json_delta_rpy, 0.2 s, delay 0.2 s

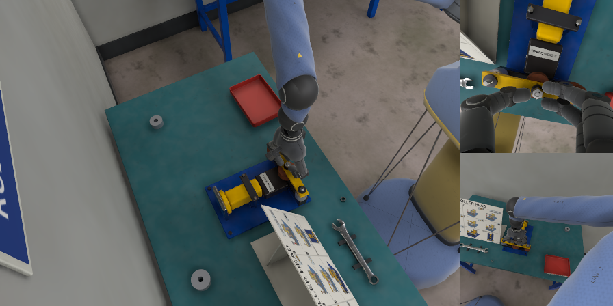R 621 -152 119, 0 0 -100, 23 -97 0, 17, tips 0 -21 158, 15 19 160, -15 19 160. Base. Camera 909 352 1182, -11 -50 -86, -93 35 -8

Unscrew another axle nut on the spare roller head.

{"arm": {"position": {"x": 0.5, "y": -0.5, "z": 0.0}, "rotation": {"roll": -0.2, "pitch": 0.1, "yaw": -20.4}}}
